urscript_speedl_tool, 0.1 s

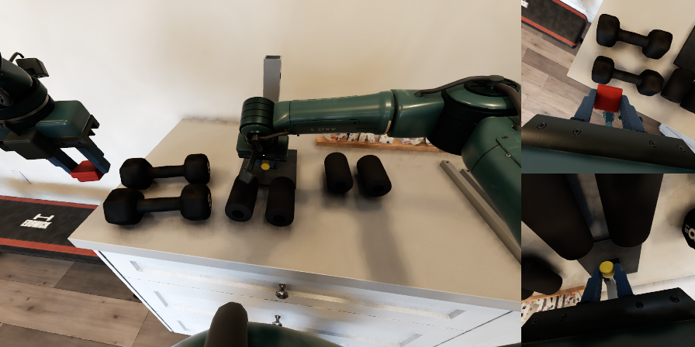R 13 345 457, 8 85 53, -99 0 15, 22. L -304 231 295, -4 96 28, 99 0 12, 41. Base. Head -7 40. Camera 442, 0 64 77, 100 0 0

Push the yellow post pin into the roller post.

speedl(in_tool([0.015, -0.003, 0.038, -0.01, 0.13, -0.05]), a=5) # right
rq_move(255) # right
speedl(in_tool([0.000, 0.000, 0.000, 0.00, 0.00, 0.00]), a=5) # left
rq_move(182) # left
set_base([0.000, 0.000, 0.00])
set_head([0.00, 0.00])
